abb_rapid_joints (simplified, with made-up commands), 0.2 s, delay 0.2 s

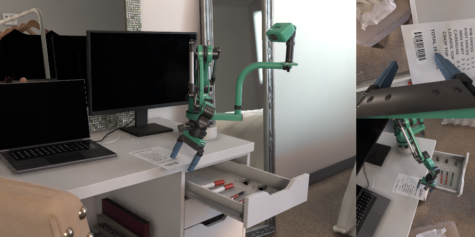R joints -5 48 148 -25 88 -133, 365 -48 742, 7 -42 -90, -67 -69 27, 76. Camera 1601 11 1148, -98 -6 -21, -7 100 2
MoveAbsJ [-4.5,47.6,148.1,-25.3,88.0,-133.3], v10, fine, tool0;
g_MoveTo 76.0;

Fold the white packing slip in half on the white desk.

MoveAbsJ [-8.8,61.5,145.5,-37.3,102.7,-137.3], v300, fine, tool0;
g_MoveTo 69.8;
